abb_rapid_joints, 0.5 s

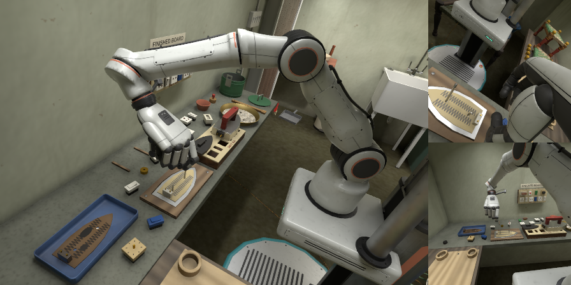R joints -22 42 69 -34 132 153, 537 228 146, -2 1 -100, -100 0 2, 21, tips 24 37 154, 25 96 157, 9 63 99, -14 57 88, -30 56 79. Torso joints 487. Camera 256 733 642, 26 -79 -56, -89 -41 17
MoveAbsJ [-21.8,41.6,69.2,-34.1,131.8,152.9], vmax, fine, tool0;
g_MoveTo 20.8;
Set_thumb [24.1,37.1,154.4];
Set_index [24.5,95.6,156.6];
Set_middle [9.1,62.8,99.1];
Set_ring [-14.1,56.8,88.5];
Set_little [-30.4,55.7,79.4];
Set_torso [486.8];

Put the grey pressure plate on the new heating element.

MoveAbsJ [-21.7,41.4,67.8,-64.1,149.6,103.0], vmax, fine, tool0;
g_MoveTo 20.4;
Set_thumb [24.5,37.1,154.4];
Set_index [25.3,95.1,156.6];
Set_middle [9.1,61.8,105.1];
Set_ring [-14.1,57.5,93.8];
Set_little [-30.3,56.7,83.4];
